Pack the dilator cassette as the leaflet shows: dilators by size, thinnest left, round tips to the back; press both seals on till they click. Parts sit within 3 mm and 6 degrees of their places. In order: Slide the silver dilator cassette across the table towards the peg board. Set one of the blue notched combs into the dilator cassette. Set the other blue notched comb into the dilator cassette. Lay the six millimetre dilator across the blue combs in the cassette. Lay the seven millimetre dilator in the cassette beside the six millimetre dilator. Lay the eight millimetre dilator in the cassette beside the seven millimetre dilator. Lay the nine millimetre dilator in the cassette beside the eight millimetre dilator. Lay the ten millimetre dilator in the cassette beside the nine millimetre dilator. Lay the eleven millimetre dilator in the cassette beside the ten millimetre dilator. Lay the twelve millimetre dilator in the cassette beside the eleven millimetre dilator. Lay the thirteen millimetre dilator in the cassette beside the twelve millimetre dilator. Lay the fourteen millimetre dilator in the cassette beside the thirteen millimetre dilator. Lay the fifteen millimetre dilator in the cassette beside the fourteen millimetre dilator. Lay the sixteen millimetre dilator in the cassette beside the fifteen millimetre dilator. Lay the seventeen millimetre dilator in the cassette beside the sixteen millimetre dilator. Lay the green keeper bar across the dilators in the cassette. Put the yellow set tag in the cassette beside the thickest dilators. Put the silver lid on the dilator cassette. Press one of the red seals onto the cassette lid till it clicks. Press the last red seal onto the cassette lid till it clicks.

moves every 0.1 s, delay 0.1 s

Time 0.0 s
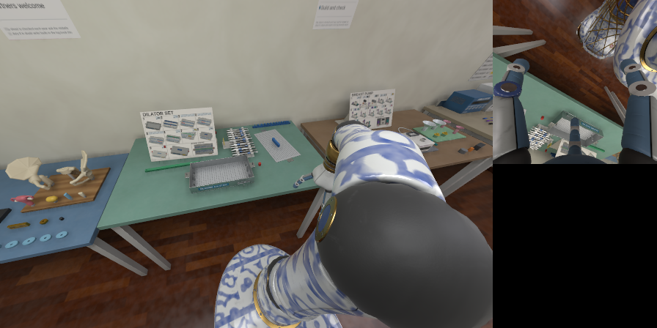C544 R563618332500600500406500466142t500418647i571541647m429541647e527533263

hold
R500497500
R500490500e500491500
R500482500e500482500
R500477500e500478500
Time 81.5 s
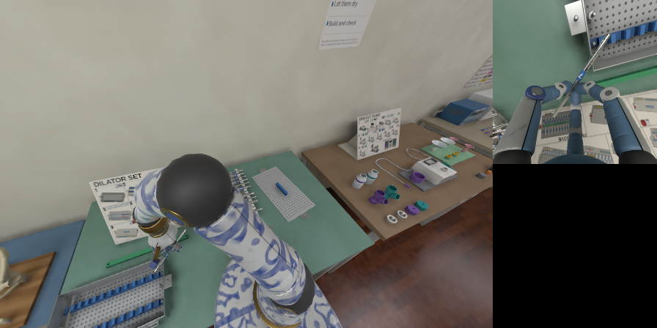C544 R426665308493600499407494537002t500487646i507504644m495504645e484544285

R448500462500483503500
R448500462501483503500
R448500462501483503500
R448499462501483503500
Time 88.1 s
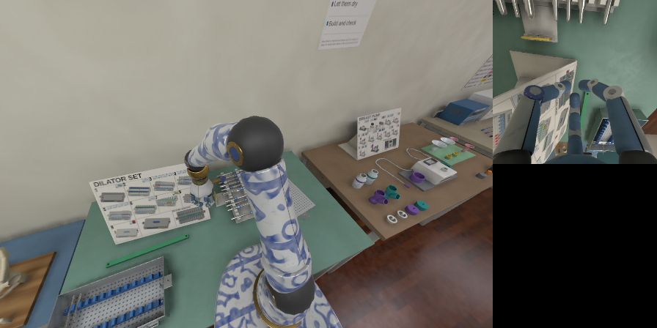C544 R458656355495600499494498400014t500485646i513508647m487507647e505544309

R531507559502486498500
R527508559502486498500
R524509559502487499500
R522512560502487499500
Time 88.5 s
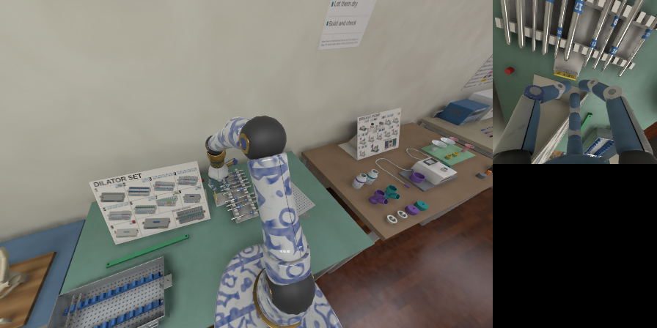C544 R471658380497600499515499401014t500485646i513508647m487507647e510551323

R519516559502488499500e512538539
R513522548502491499500e515540537
R508524535501494499500e513537529
R503521520e506526518
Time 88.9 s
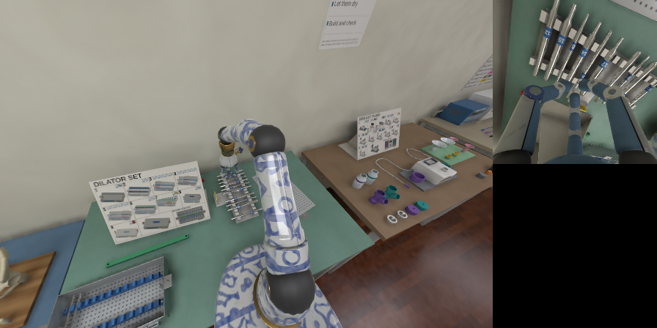C544 R480665403499600499532500405014t500485646i513508647m487507647e515567339

R500517509502499500500
R499512502
R499507500
R499503500
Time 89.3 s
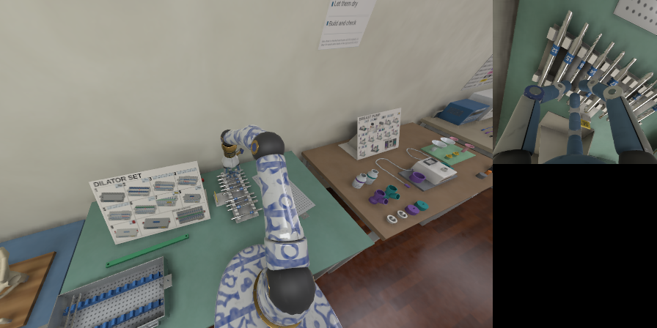C544 R481673409500600500535500406014t500485646i513508647m487507647e516575345

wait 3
R500500500
hold
hold
R501510500499499500500
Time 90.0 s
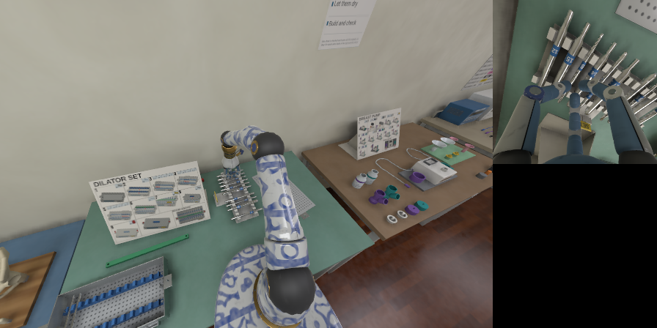C544 R481674409500600501535501406014t500485646i513508647m487507647e516575345

R502520499499499499500
R502523500
R500519500
R500513500
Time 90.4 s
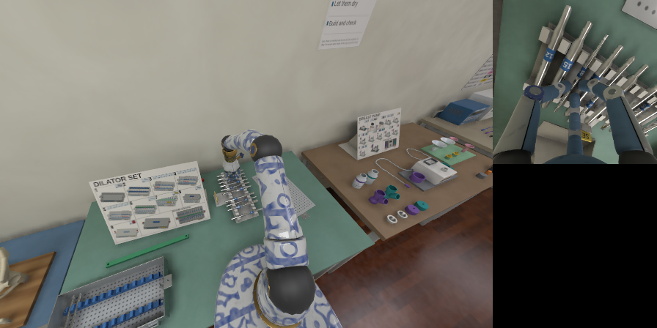C544 R481681409501600500535499406014t500485646i513508647m487507647e515579347

R500508500
R500504500
Rt500499501
Rt500497501i497499500m502499500
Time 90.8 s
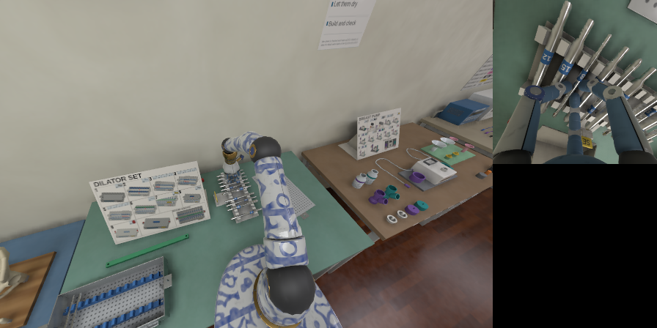C544 R481684409501600500535500406013t500486645i513507647m487507647e515581348

Ri495498500m501500500
hold
Rt500498501i495497500
Ri494497499m500501500
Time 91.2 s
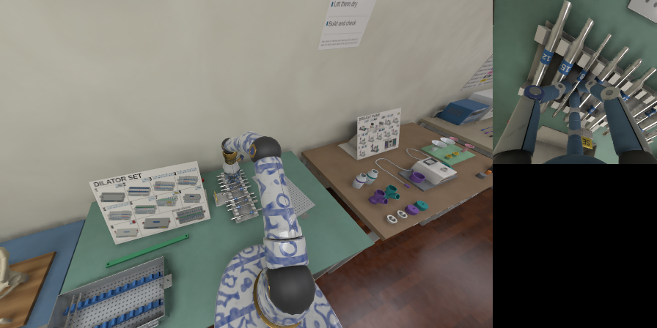C544 R481684409501600500535500406011t500486645i511506647m488507647e515581348

Ri494496499
Rt500499501i496497498m503499499
Rt500504499i491494494m508496496
Rt500508496i487490490m514493492
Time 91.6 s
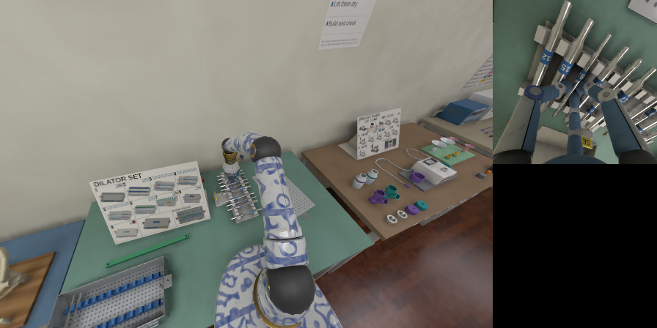C544 R481684409501600500535500406009t500486646i507506648m488506646e515581348

Rt500510495i486489489m514492491
hold
Rm511492493
hold
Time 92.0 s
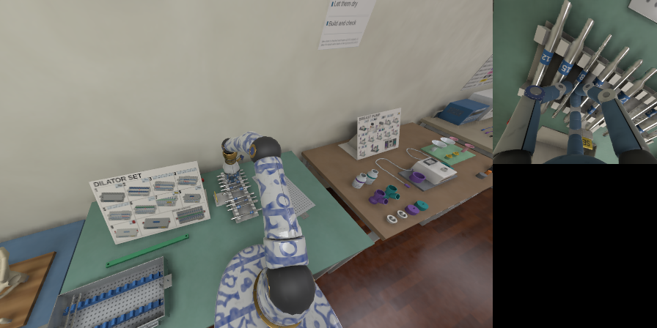C544 R481684409501600500535500406003t500487645i504505645m493506644e515581348

hold
R500488500
R500474499
R501462492
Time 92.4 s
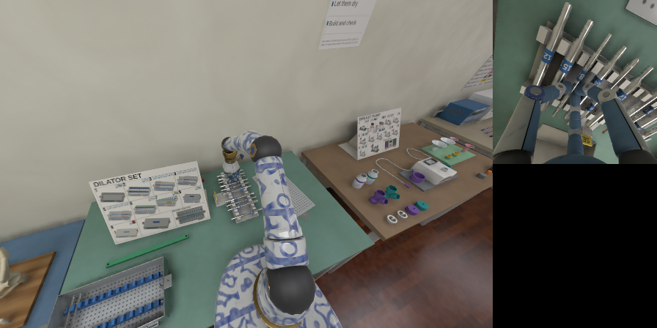C544 R481681409501600500535500406003t500486645i504505645m493505644e515580347

R502456482e514469483
R503458467499499501500
R503465453499499501500
R499474443499501501500
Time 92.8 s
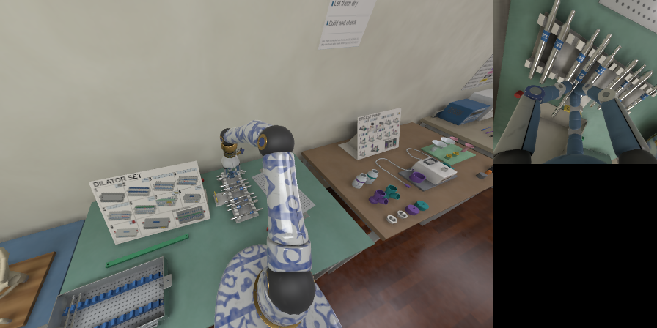C544 R482664399500600500536500407003t500486646i504505645m493504644e520566340

R495481439498502501500
R490486438498504501500
R484488438498507501500
R478490439498509502500
